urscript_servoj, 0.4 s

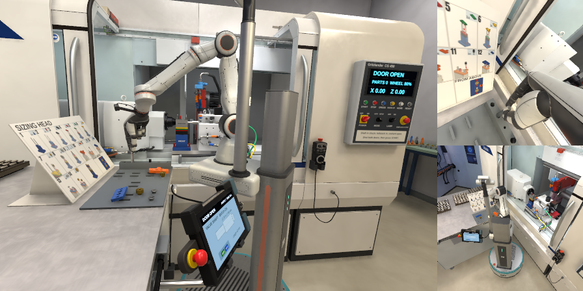R joints -42 2 127 -64 51 86, 491 239 1034, 1 1 -100, 93 -37 0, 0, tips 22 52 177, 23 82 178, 9 62 91, -14 58 81, -31 59 73. Torso joints 582. Base. Camera -393 911 1273, 49 -85 -20, -86 -51 4
servoj([-0.7281, 0.0418, 2.2153, -1.1207, 0.8884, 1.5007])
rq_move(255)
set_thumb([0.022, 0.052, 0.177])
set_index([0.023, 0.082, 0.178])
set_middle([0.009, 0.062, 0.091])
set_ring([-0.014, 0.058, 0.081])
set_little([-0.031, 0.059, 0.073])
set_torso([0.582])
set_base([0.000, 0.000, 0.0000])

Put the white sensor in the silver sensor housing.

servoj([-0.7268, -0.0007, 2.1864, -1.0803, 0.9442, 1.4039])
set_thumb([0.022, 0.062, 0.174])
set_index([0.024, 0.073, 0.175])
set_middle([0.009, 0.064, 0.089])
set_ring([-0.014, 0.062, 0.079])
set_little([-0.030, 0.059, 0.073])
set_base([0.000, 0.000, -0.0002])
